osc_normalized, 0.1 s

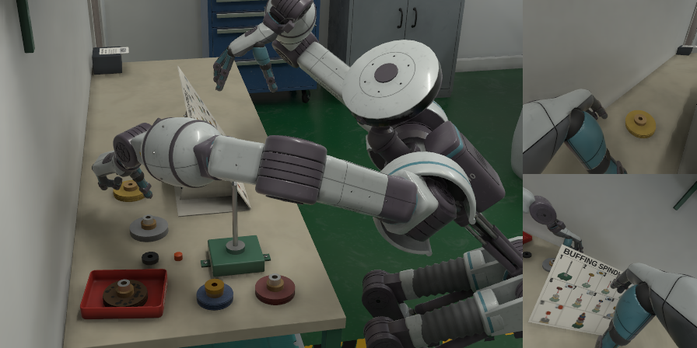R 590 -119 287, 0 0 -100, 100 0 0, 119, tips 21 -14 152, 30 130 154, 6 130 154. L 876 115 85, -11 -41 -91, -97 24 1, 71, tips 21 4 153, 21 -121 154, 8 -54 93. Camera 388 1635 961, 8 -88 -47, -100 -9 0

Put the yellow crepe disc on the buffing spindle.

[-0.001, -0.001, 0.000, 0.000, 0.000, 0.000, -1.00, 0.000, 0.000, 0.000, 0.000, 0.000, 0.000, 0.000, 0.000, 0.000, 0.035, -0.130, -0.004, 0.007, 0.006, -0.015, -0.20, 0.000, 0.000, 0.000, 0.000, 0.000, 0.000, 0.000, 0.000, 0.000]
